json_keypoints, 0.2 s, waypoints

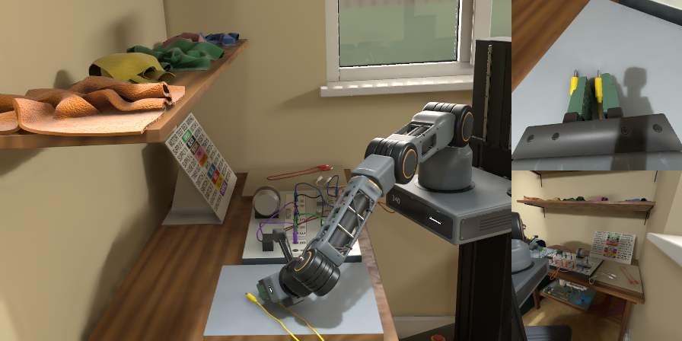R 648 152 42, 25 -80 -54, -96 -29 0, 17. Base. Camera 1025 1191 676, -32 -90 -31, -93 35 -6
{"arm": {"points": [617.8, 248.3, 107.3, 665.1, 157.2, 42.5, 630.1, 146.5, 42.4]}, "base": [0.0, 0.0, 0.000]}

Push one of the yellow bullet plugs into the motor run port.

{"arm": {"points": [617.6, 247.6, 102.8, 656.8, 154.2, 37.6, 637.6, 148.3, 37.6]}, "base": [0.0, 0.0, -0.001]}
